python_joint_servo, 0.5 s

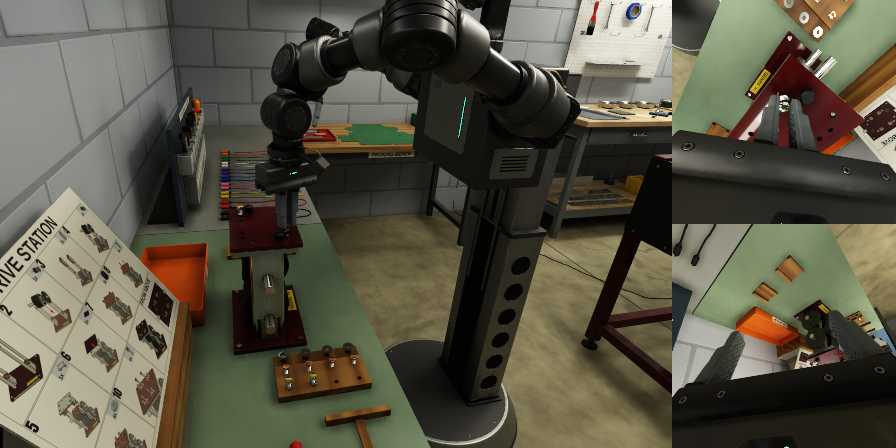R joints 119 70 -99 125 -70 19 95, 454 -333 1123, 25 40 -88, -85 53 0, 100. L joints 117 20 -125 94 -63 24 96, 565 203 1038, 0 0 -100, 91 42 0, 12. Torso joints 765. Camera 667 950 1394, -24 -87 -43, -97 24 4
right.servo_j([2.080, 1.225, -1.729, 2.186, -1.223, 0.326, 1.652])
right.gripper.move(0.100)
left.servo_j([2.047, 0.352, -2.190, 1.633, -1.099, 0.421, 1.674])
left.gripper.move(0.012)
torso.move(0.765)

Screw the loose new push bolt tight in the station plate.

right.servo_j([2.078, 1.223, -1.730, 2.185, -1.222, 0.324, 1.652])
left.servo_j([2.058, 0.342, -2.219, 1.633, -1.075, 0.433, 0.433])
left.gripper.move(0.008)
